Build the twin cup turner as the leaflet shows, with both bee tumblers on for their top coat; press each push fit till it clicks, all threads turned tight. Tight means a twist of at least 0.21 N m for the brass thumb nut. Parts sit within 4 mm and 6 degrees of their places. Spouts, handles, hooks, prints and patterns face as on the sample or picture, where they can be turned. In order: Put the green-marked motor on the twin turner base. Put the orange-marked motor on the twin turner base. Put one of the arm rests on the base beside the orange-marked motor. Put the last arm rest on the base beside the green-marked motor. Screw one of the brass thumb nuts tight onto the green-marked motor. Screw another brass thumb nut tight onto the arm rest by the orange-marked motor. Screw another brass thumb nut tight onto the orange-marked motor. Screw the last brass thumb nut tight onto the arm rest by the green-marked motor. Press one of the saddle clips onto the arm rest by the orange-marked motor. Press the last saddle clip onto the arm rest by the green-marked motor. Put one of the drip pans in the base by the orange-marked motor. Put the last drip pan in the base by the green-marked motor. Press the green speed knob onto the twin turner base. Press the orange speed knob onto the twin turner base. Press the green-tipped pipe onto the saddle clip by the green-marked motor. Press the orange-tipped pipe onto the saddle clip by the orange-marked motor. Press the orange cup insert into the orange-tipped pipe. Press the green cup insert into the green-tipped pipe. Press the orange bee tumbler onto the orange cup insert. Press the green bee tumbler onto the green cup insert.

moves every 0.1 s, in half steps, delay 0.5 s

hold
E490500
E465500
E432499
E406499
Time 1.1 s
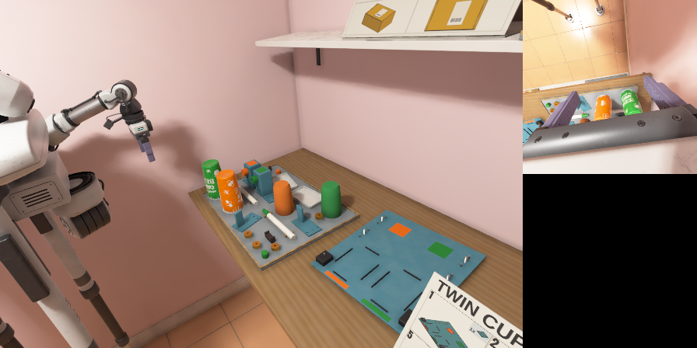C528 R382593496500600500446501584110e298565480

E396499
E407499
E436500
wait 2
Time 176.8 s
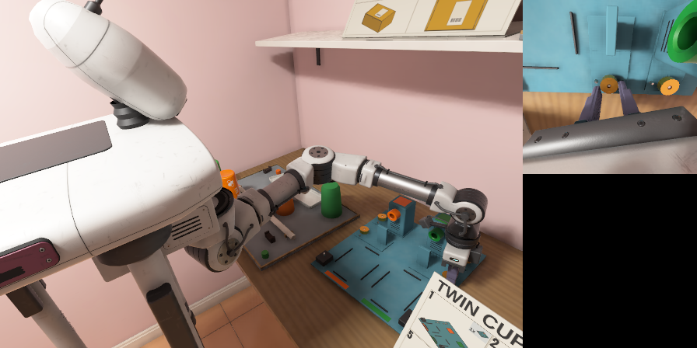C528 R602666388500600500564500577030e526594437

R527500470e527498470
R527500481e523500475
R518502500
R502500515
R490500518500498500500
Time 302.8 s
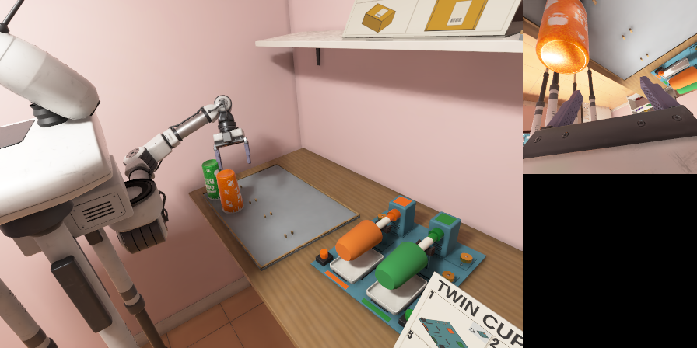C528 R457616499506584447600493500099e378594485

hold
hold
hold
hold
hold
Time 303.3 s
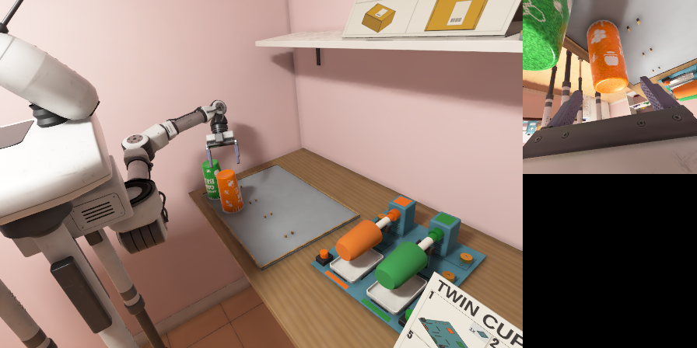C528 R444624517503581442600499505099e382582484

R502520491
R503540479
R501556472e474522496
R503560470e476518494
R503558470
R503550473
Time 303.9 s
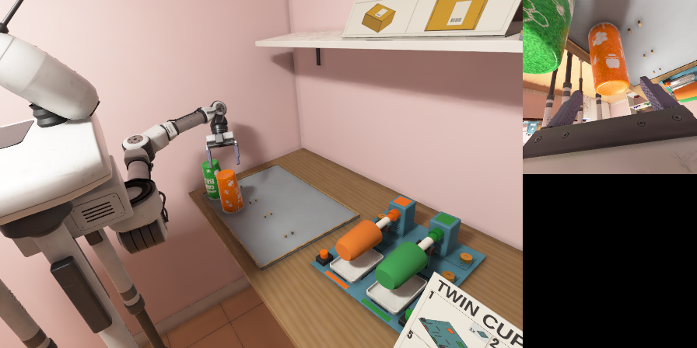C528 R444624517503582442600500505099e382582484

R502538480
R501526487
R501512493
R500504497
hold
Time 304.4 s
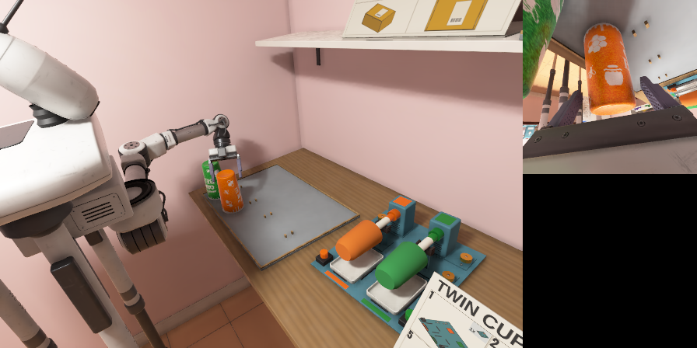C528 R445638510503582442600500505099e376588483

R500500500500500500460
R500500500500500500460
R500500500500500500460
hold
R500500500500500500460
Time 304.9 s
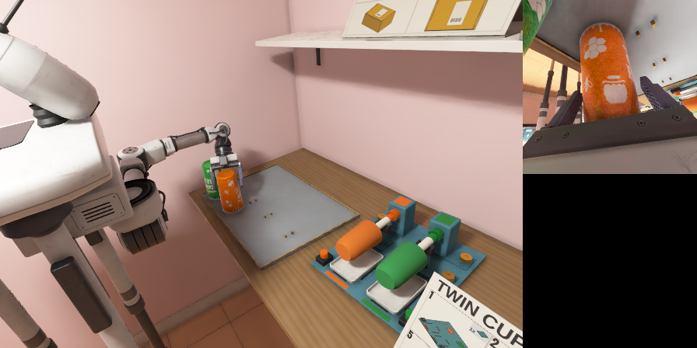C528 R445644507503582442600500505099e374591482

R501500501500500500490
R501500501500500500490
R500500500501500501490
hold
hold
hold
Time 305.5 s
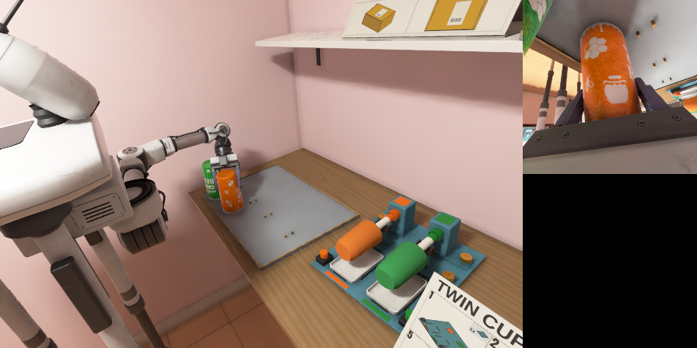C528 R445644507503582442600500505081e374591482

R500500500500500500500
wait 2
R505478494e501484499
R512456484e501470496
R525440460e498464493
R539436438e503462494
R551438422e505460494
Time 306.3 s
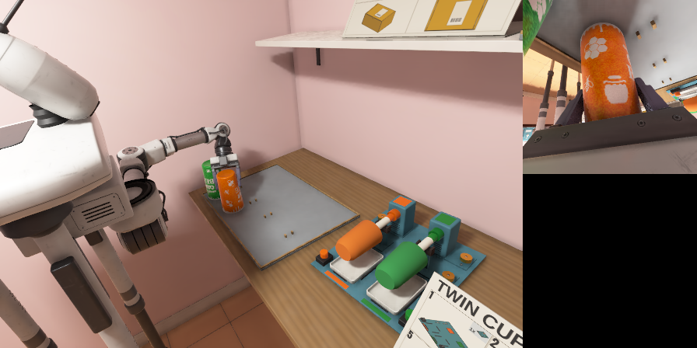C528 R445644507503582443600500505081e374591482

R559446410e505468494
R561454402e511472497
R562462400503502497500e515472498
R565470400511506488500e513476498
R564476401519510479500e507504504
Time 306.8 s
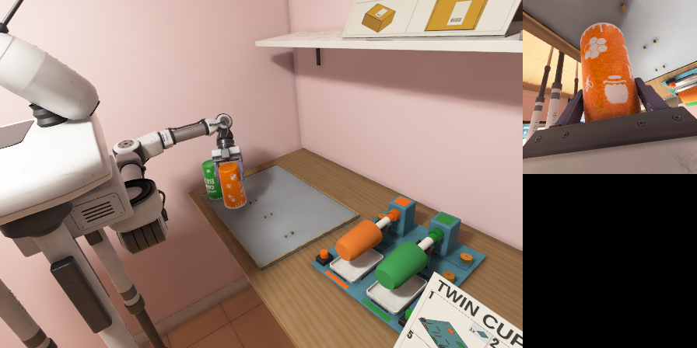C528 R452632497503582443600500505081e374584481

R563480406525512472500
R563484409531516468500
R563486409534518468500e520474499
R560488409536520468500e528458496
R559490410538520470500e543470503
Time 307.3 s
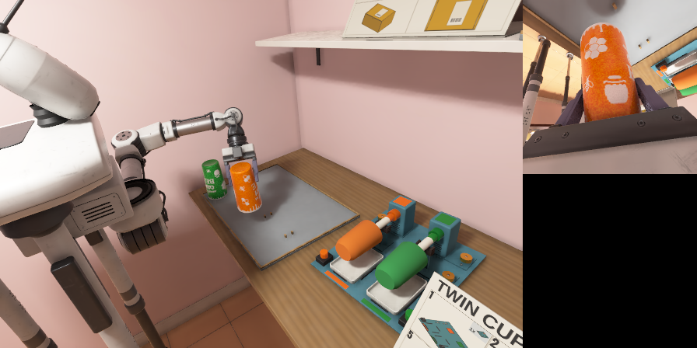C528 R468622471505585448600495501081e377576480

R558492407538520472500e562484512
R557494406540520474500e586496518
R555494405541520475500e612502519
R553498405541520475500e637506512
R550502405541520478500e654500498
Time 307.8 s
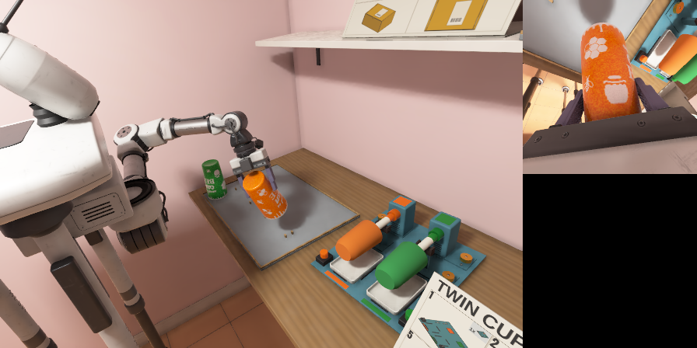C528 R484618446524594474594471480081e381572480

R544506403543518479500e672496479
R537512402544518480500e684496455
R527520401544518483500e686494430
R517530403545516486500e671468398
R506544412545514486500e655472381
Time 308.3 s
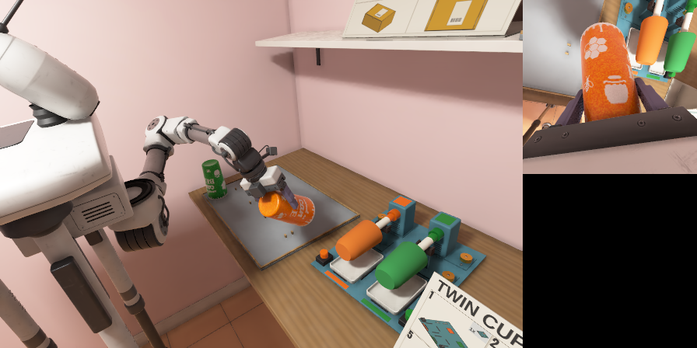C528 R499618421543590503580464451081e407570484

R497554428543514488500e636494377
R496564451538512491500e608508388
R501570472532510494500
R511572491525506496500
R520570507518504498500
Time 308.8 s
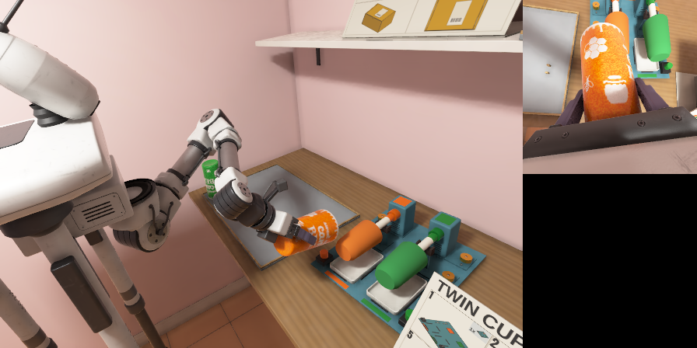C528 R507624395558575531566478428081e454567469

R524554516
R521536516503502500500
R512518511
hold
hold
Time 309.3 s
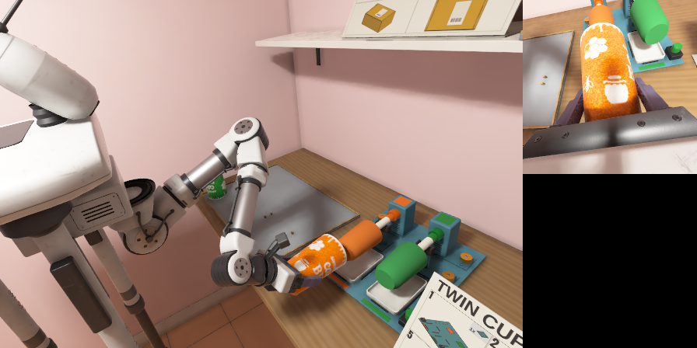C528 R508642386566559546559498419081e481569441

hold
hold
R507498507501500499500
R519496514
R527496518
R530498521e484484515
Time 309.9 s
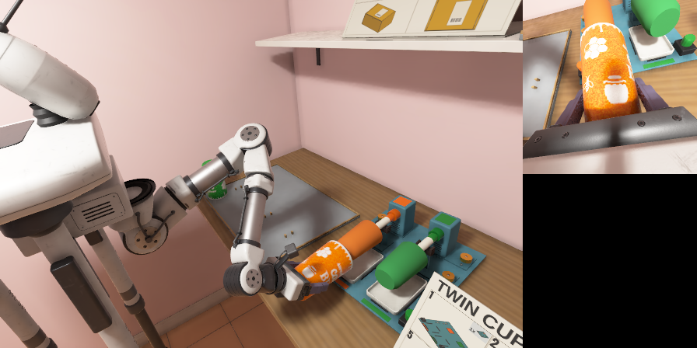C528 R512650389567557547558500418081e483573441

R537500528
R546498533
R552498535e479504532
R555498538e480524541
R555498538e481524537
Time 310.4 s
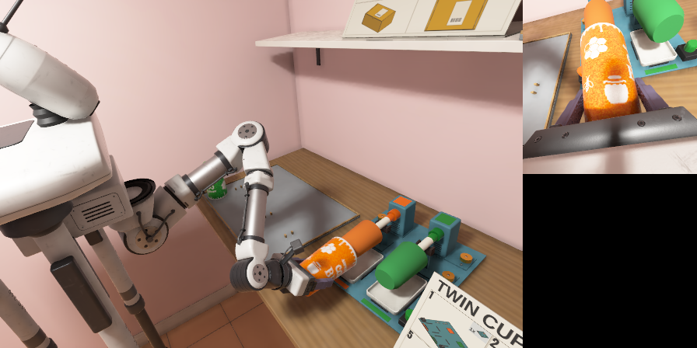C528 R516649392567557547558500418081e481572443

R553498539e482512527
R552496535501500499500e485516526
R546498533e487530529
R538498526e490526523
R531498522e492508512
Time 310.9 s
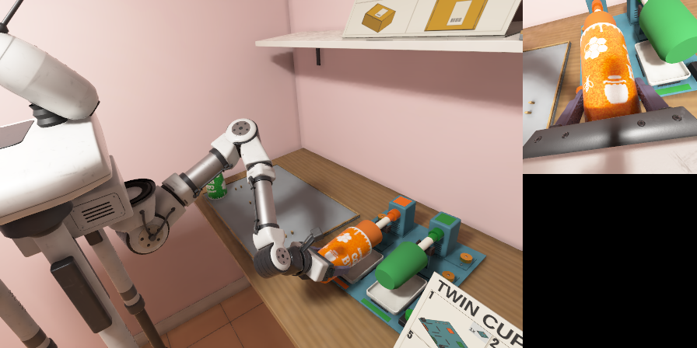C528 R529649401567557547558500418081e476572451

R525498517
R519498514
R516498512
R513498509
R513498509
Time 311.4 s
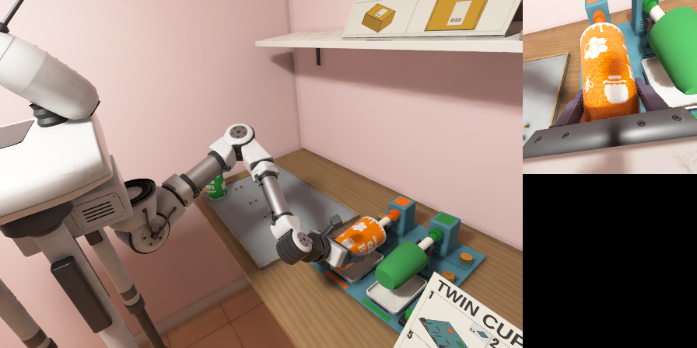C528 R542649410567557548558500418081e472578459

R516498512
R519498514
R522498517
hold
hold
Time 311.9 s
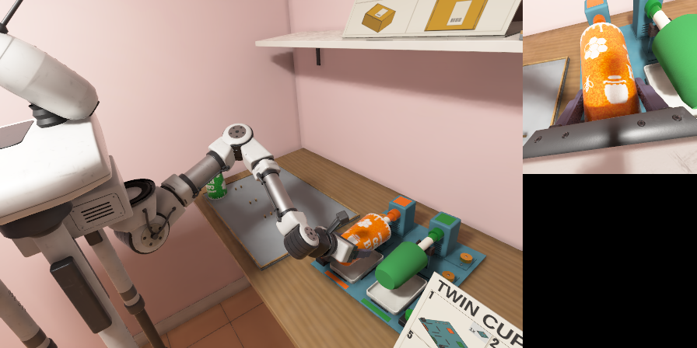C528 R546649413567557547558500418081e471578460

R510498506
R501498501501500499519
R500498500500500500500
hold
hold
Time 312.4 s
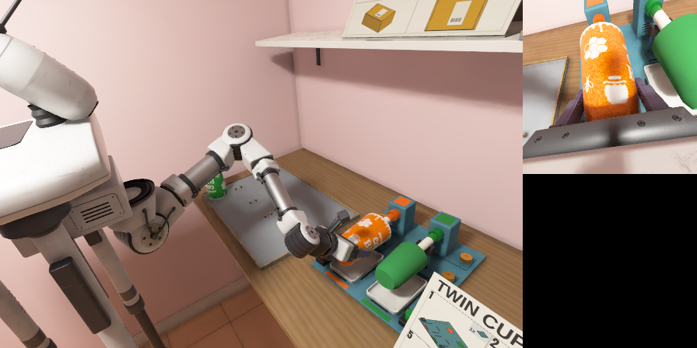C528 R546649413566558547558500418081e471578460

hold
hold
hold
hold
hold
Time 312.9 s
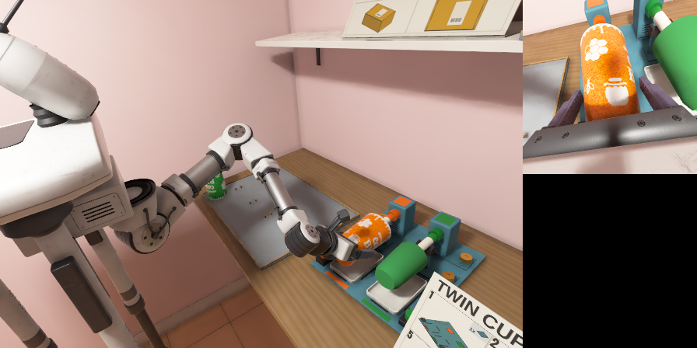C528 R546649413566558547558500418100e471578460

R490480494499498499500
R479454487
R467430486491494498500e477492520
R457416491486490495500e466494529
R448414504480486493500e452484535
R442418518474482490500
R437432538468478488500
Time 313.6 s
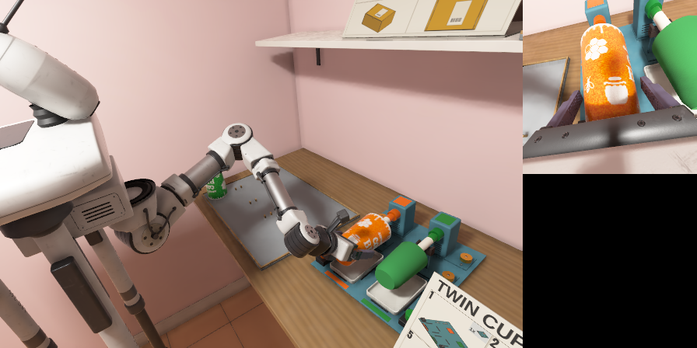C528 R545647412566558547558500419100e470577460

R434450556464474486500
R430466572460470488500e385516566
R430476582458468487500e368524564
R428484586460468488500e362544559
R428488586460468488500e361564548
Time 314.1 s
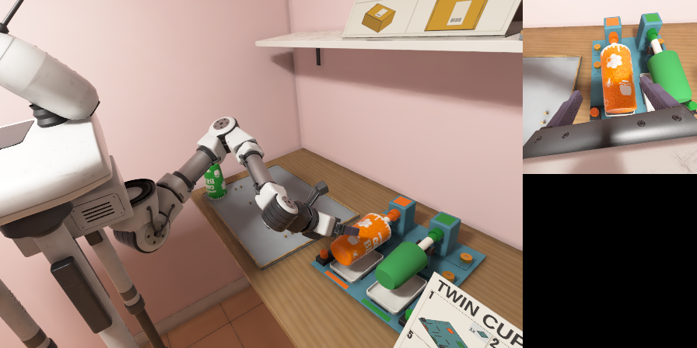C528 R533626412565562544565484426100e460573468

R428492586461466489500e359568535
R428494586461466489500e358570518
R427494585461466492500e366570503
R427494585461466492500
R427496585463464494500
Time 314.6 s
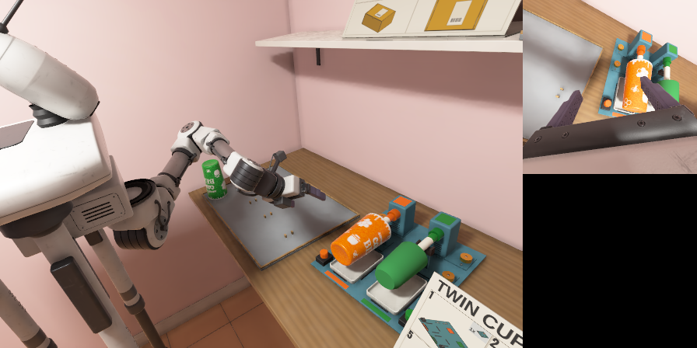C528 R514617431562569538578454457100e428580485

R427498585463464494500
R427498585464464495500
R426498586464462495500e416546462
R425500584464462495500e425536460
R425502584466462496500e437532463
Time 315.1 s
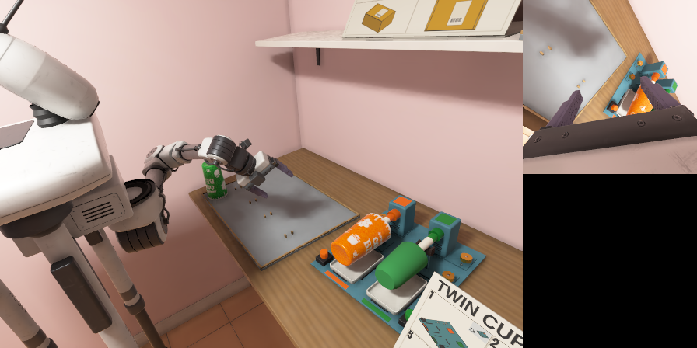C528 R495615454558576529579439502100e391599488

R425502584464462498500e450526466
R425504584466460499500e457518470
R424506582466460499500e463512472
R424506582467460500500e467506476
R423506584467460500500e476500482
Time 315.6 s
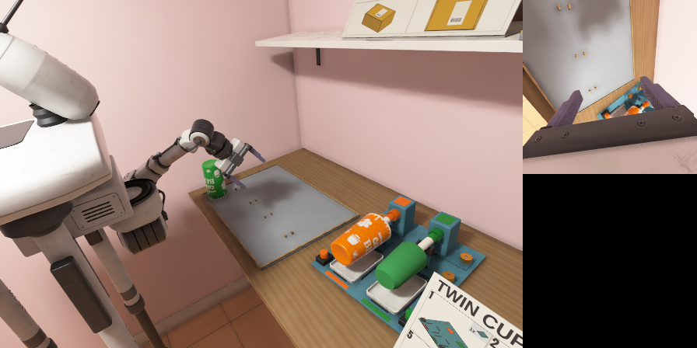C528 R475615477554582521567443548100e367614479

R425508584467458500500e482498487
R424512582468458503500e482486490
R424514582469460505500e481470491
R421514585475464504500e483468492
R421514585479468503500
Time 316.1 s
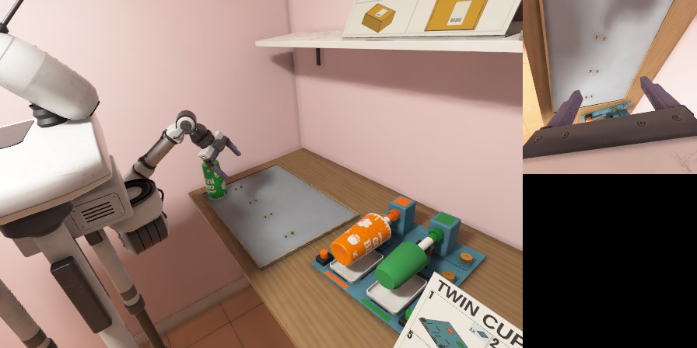C528 R454616499549586512541464584100e355619471

R431518578485478502500e494472500
R441518566492486503500e491466498
R456516549497492503500e494478497
R472516534e500494500
R488512519
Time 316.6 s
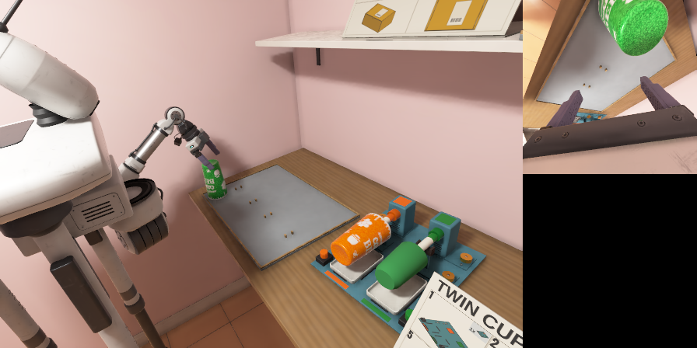C528 R433619522544590504507492599100e351615468

hold
hold
hold
R506518500
R514540499
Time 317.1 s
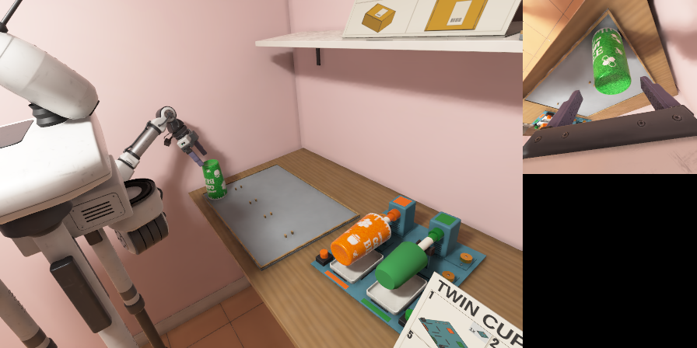C528 R419623537543590501495501600100e350610468

R521558497
R523566499e503534497
R521562500e503530497
R518552500e504526498
R516538501
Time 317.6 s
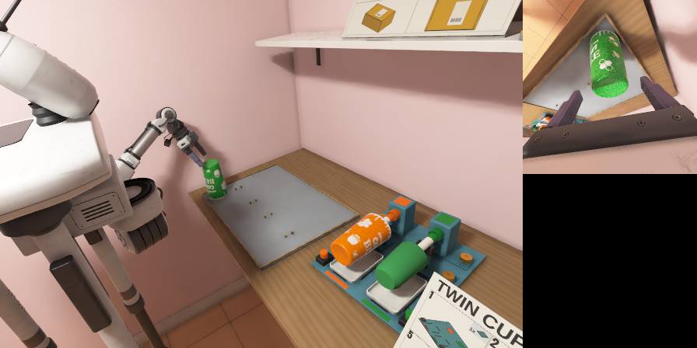C528 R419625538542591502495500600100e350611468

R510528501
R504514501
hold
hold
R499500499500500500460
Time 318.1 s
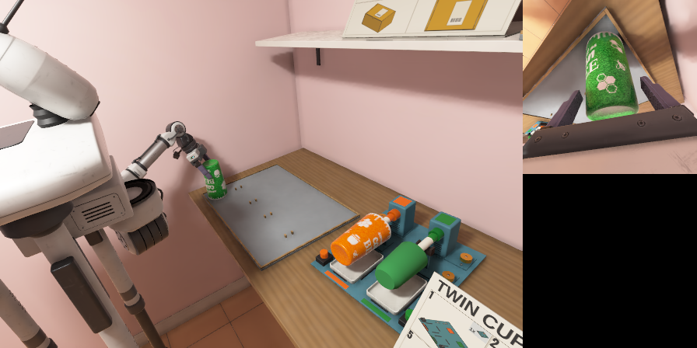C528 R425641538542591502495500600100e351619467

R499500499500500500460
R500500500500500500460
hold
R500500500500500500460
R500500500500500500460
R500500500500500500490
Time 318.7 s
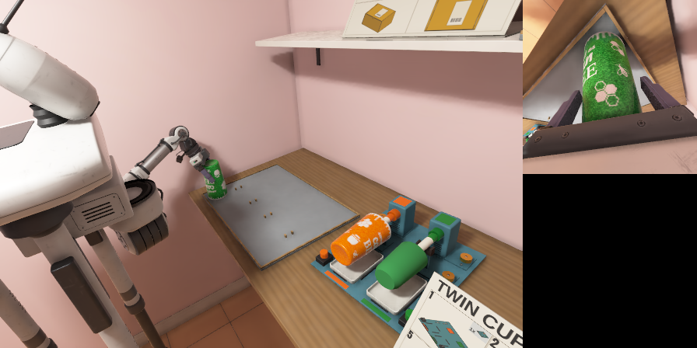C528 R426645538542591502495500600100e351621467

R500500500500500500490
R500500500500500500490
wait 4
R512488484
R528474466500502500500
R544462445504506498500e494490497
R557456430508510497500e491490495
R566456417514518496500
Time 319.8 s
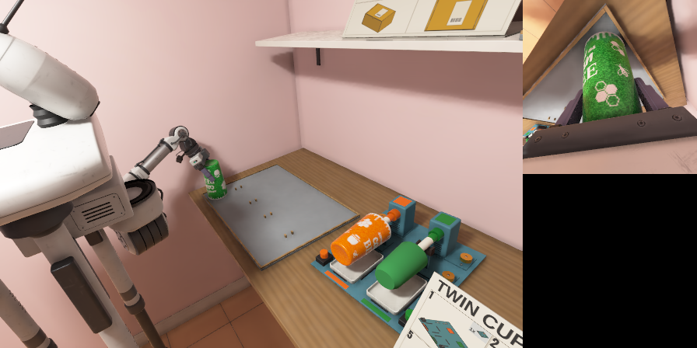C528 R426645538542591502495500600081e351622467

R573456409517524496500
R576458409522530496500e506500505
R574458411527534494500e505494507
R573458409529536494500e509490511
R571458411531536495500e517486517
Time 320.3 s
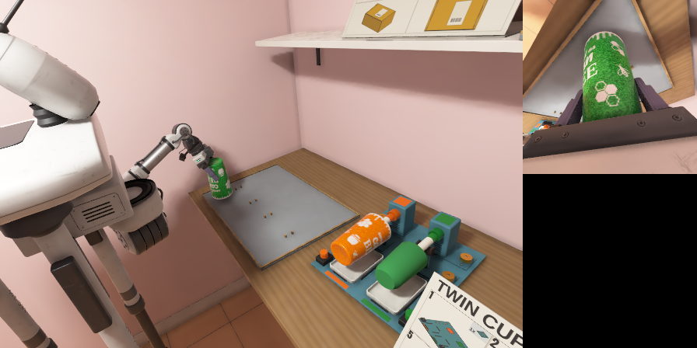C528 R435638527543590503499497600081e350620467

R573458412532536497500e526480525
R573460412532536497500e534474531
R571460411534536498500e542464534
R570460410533534500500e549452538
R570460410534534501500e562444542
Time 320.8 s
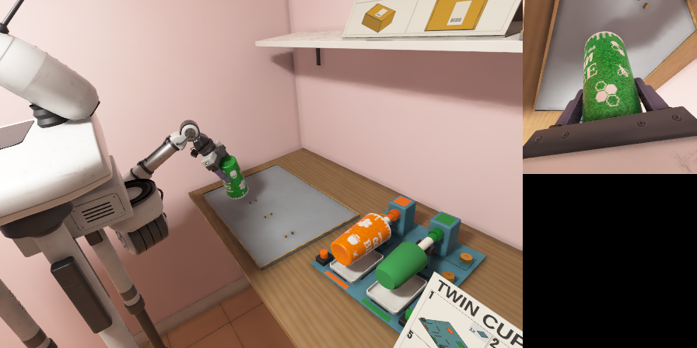C528 R454627503548587510525475594081e352619468

R570462410534534501500e570438541
R568462408534532501500e581428538
R567462407534532501500e592420532
R564466404536532502500e602414524
R564470401537530504500e613406515
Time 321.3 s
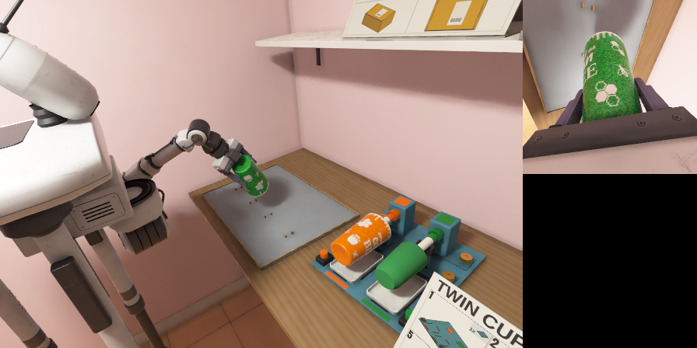C528 R474616479554582520552449569081e362610477

R558474399537530504500e619402499
R554480395537530504500e621402485
R549488394539528505500e635414475
R545496390537528506500e652438464
R539506387539528508500e666464455
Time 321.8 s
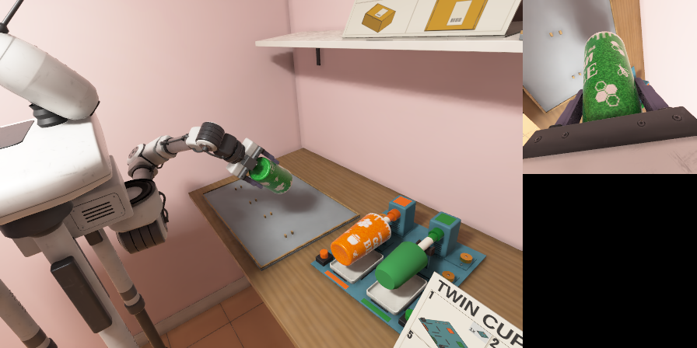C528 R492607454560575528568434531081e385590486

R532514386539526508500e661462434
R526522387539526508500e657472417
R520528387540526509500e647474401
R516536389540524509500
R515540390540522509500e617472369
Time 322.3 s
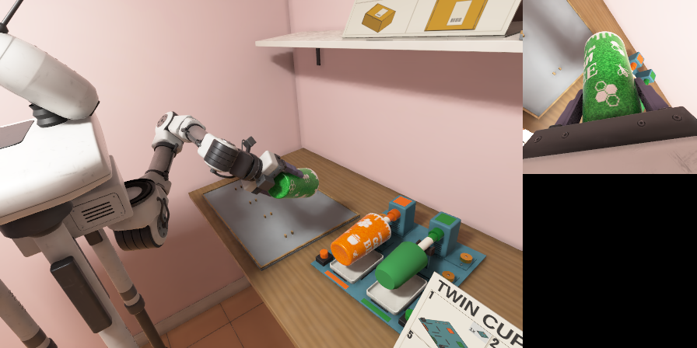C528 R506603426565566537574434487081e421566482

R514546392540522512500e616512370
R515556396540522512500e604528368
R520566400539522513500
R522570407538520512500e560518363
R528580423532516510500e546528380
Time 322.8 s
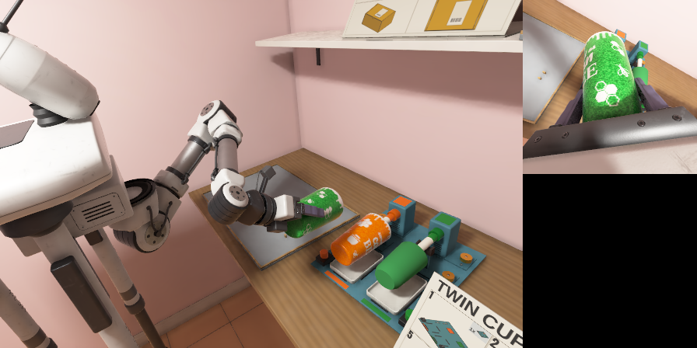C528 R513610396569557544571453449081e461558458

R536586441525512509500e539544406
R542584468516508506500e531552442
R543576490510506504500e521546470
R537558506
R528540511
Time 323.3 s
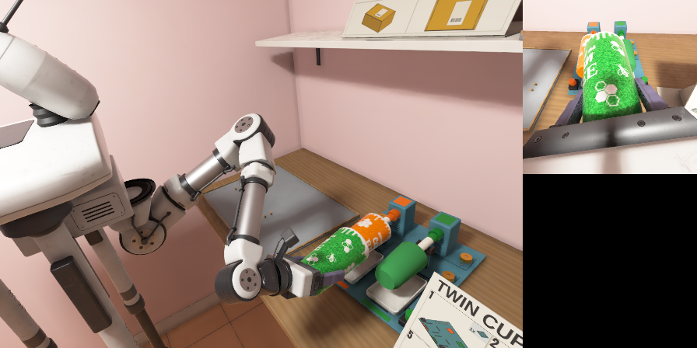C528 R518626369573546551563485424081e486562422

R515520508500500500500
R504506504
hold
hold
R509498508
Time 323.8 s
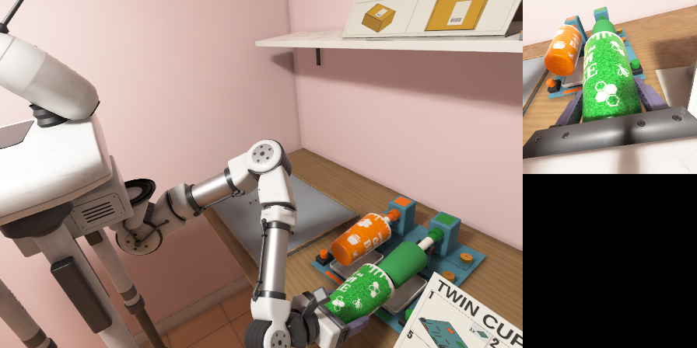C528 R529646361574542552558499418081e493573407

R521498516
R527496521
R531496522
R538498526e494490519
R546500533e493488523
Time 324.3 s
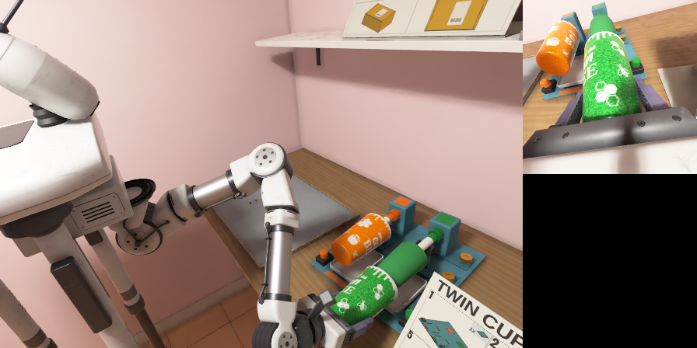C528 R531649362574542552558500418081e494575407

R550498537e493492526
R555498538e493498532
R555498538e497516540
R553498539e497524543
R550498537e496514531
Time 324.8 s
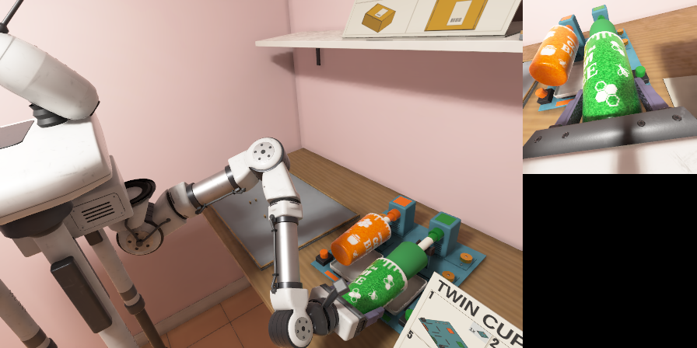C528 R539649369574542552558500418081e493574412

R546498533e495502520
R538498526e497502516
R531498522e498516520
R525498517e498520523
R519498514e499518516
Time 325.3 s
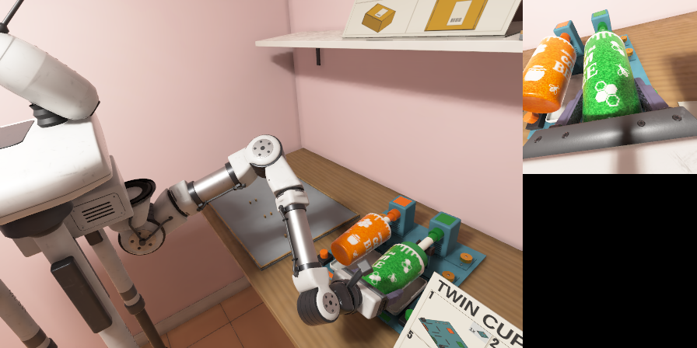C528 R554649379574542552558500418081e491575422

R516498512e499510510
R513498509
R513498509
R518498513
R521498516
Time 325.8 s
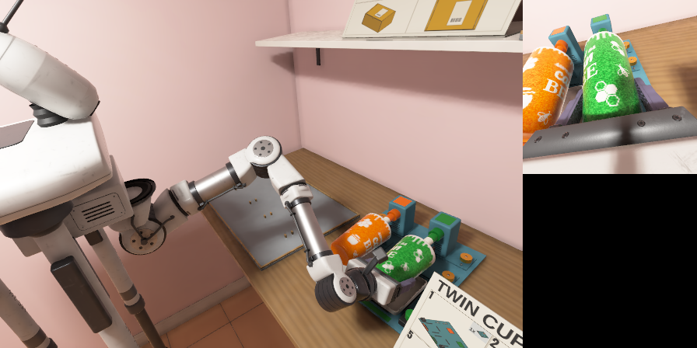C528 R563649385574542552558499418081e491578428

R522498517
hold
hold
R512498508501500499500
R501500501500500500519
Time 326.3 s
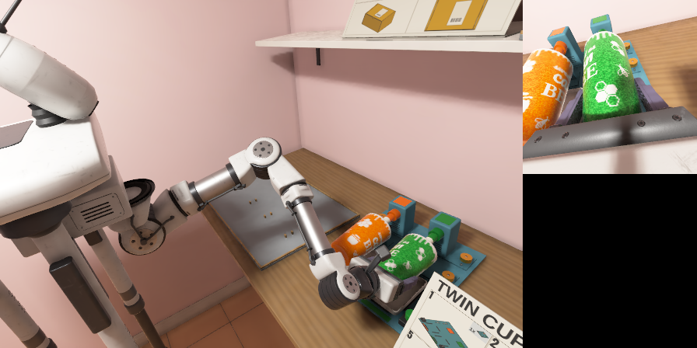C528 R564649386574543552558500419081e491580429

R500500500
hold
hold
hold
hold
hold
